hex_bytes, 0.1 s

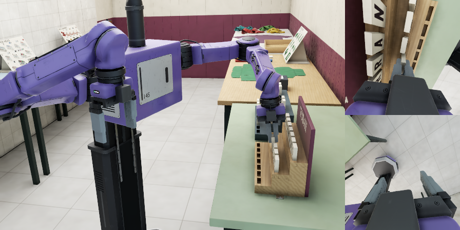R -149 318 786, 0 100 0, -58 0 -81, 94. L 340 525 1156, 11 99 -10, -97 13 21, 11. Base. Camera 648, -1 34 94, 100 4 0

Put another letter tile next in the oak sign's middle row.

80080080080080080000080D7F681D7CF7E4801FFF800800800
